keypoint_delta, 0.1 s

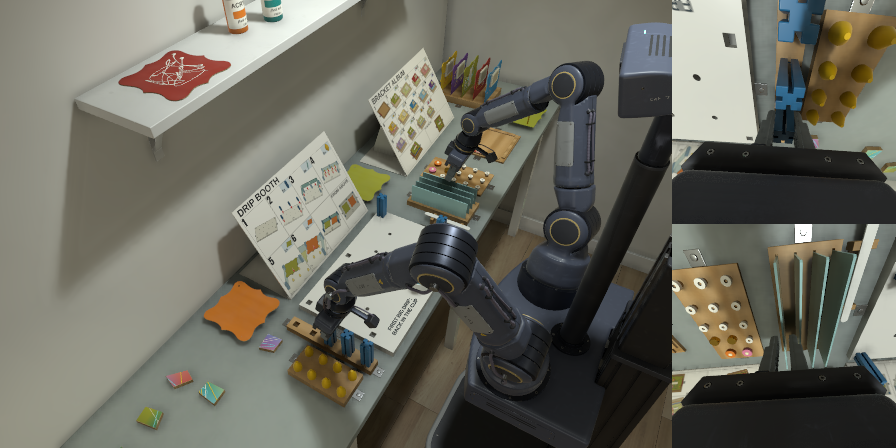R 301 1015 1257, -21 97 14, -55 0 -84, 14. L -81 1045 713, -22 97 14, -55 0 -83, 23. Base. Camera 1097, -4 69 72, 100 6 0

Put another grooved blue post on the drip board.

L499481500513501521487500482 B500500500
